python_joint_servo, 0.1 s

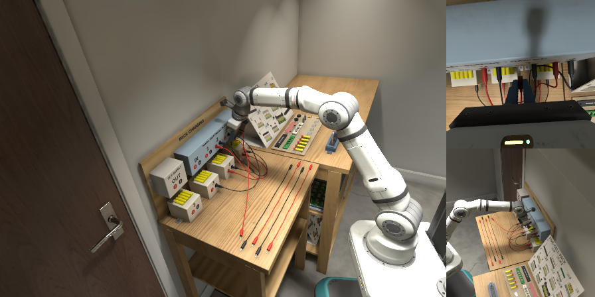R joints 33 30 69 4 60 -12, 638 -362 175, 32 -14 -94, -39 -92 0, 10. Torso joints 361. Base. Camera 454 681 821, 18 -81 -55, -98 -14 -12
arm.servo_j([0.579, 0.529, 1.207, 0.068, 1.055, -0.208])
arm.gripper.move(0.010)
torso.move(0.361)
base.move(0.000, 0.000, 0.000)

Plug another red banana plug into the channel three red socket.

arm.servo_j([0.578, 0.533, 1.200, 0.068, 1.058, -0.206])
arm.gripper.move(0.000)
